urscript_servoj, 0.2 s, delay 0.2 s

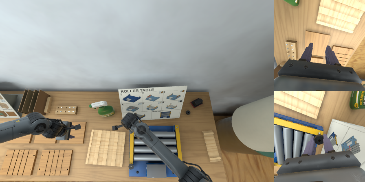R joints 2 -1 -45 82 -6 -84 114, 318 36 128, 0 0 -100, 89 45 0, 29. L joints 66 68 -123 106 -37 -22 -150, 277 391 166, 0 0 -100, -100 1 0, 44. Torso joints 753. Base. Head 0 69. Camera 216 0 1010, 36 0 -93, 0 -100 0
servoj([0.0291, -0.0116, -0.7862, 1.4300, -0.1015, -1.4588, 1.9873]) # right
rq_move(177) # right
servoj([1.1466, 1.1842, -2.1409, 1.8508, -0.6486, -0.3806, -2.6240]) # left
rq_move(136) # left
set_torso([0.753])
set_base([0.000, 0.000, 0.0000])
set_head([0.0010, 1.1983])

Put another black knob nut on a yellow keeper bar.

servoj([0.0477, -0.0164, -0.7860, 1.3421, -0.1260, -1.3865, 2.0103]) # right
rq_move(206) # right
servoj([1.1476, 1.1850, -2.1406, 1.8520, -0.6498, -0.3808, -2.6237]) # left
